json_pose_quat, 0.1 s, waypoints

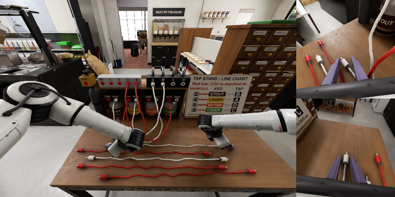R 455 -437 17, 0 -71 -70, -100 -1 0, 30. L 462 203 23, 36 61 -71, 86 -51 0, 40. Base. Head 0 35. Camera 157 1 534, 82 0 -57, 0 -100 0
{"right": {"position": [0.455, -0.437, 0.017], "rotation": [0.272, 0.654, -0.650, 0.274], "gripper": 0.030}, "left": {"position": [0.462, 0.203, 0.023], "rotation": [0.189, -0.803, -0.456, -0.333], "gripper": 0.040}, "base": [0.000, 0.000, 0.000], "head": [0.000, 0.611]}

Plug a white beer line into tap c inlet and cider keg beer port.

{"right": {"position": [0.455, -0.437, 0.015], "rotation": [0.271, 0.656, -0.650, 0.272]}, "left": {"position": [0.462, 0.203, 0.015], "rotation": [0.189, -0.804, -0.456, -0.333]}, "base": [0.000, 0.000, -0.001], "head": [0.006, 0.611]}
